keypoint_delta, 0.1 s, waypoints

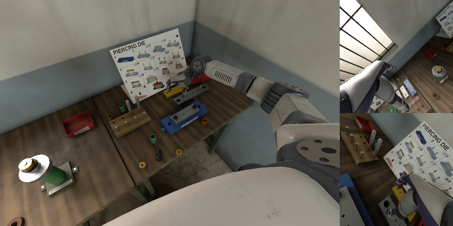R 36 573 572, 0 100 -3, -88 1 47, 70, tips 15 4 125, 24 89 126, 7 89 125, -10 40 66, -21 39 60. L -595 133 -3, 0 100 0, 41 0 -91, 96, tips 15 12 123, 21 -106 124, 4 -106 125, -13 -107 122, -28 -104 102. Base. Head -24 53. Camera 1513, 0 80 60, 100 0 0

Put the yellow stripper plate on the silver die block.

R500500529494500485506500519t500500500i500500499m500500500l500500500 L500500500 B500500501
